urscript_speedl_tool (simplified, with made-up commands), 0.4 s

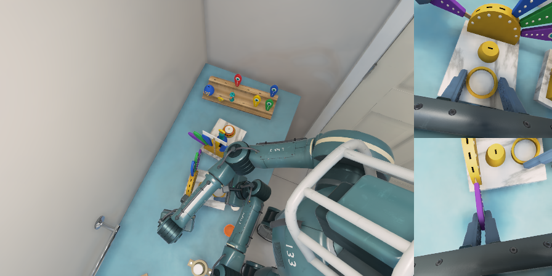R -133 1091 143, 6 93 35, 98 1 -20, 8. L 2 1131 235, -65 75 16, 23 -1 97, 57. Base. Camera 1163, -4 93 37, 100 4 0

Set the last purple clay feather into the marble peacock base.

right: speedl(in_tool([0.014, 0.002, 0.018, 0.00, 0.00, 0.00]), a=5)
right: rq_move(254)
left: speedl(in_tool([0.000, 0.000, 0.000, 0.00, 0.00, 0.00]), a=5)
left: rq_move(146)
set_base([0.000, 0.000, 0.000])
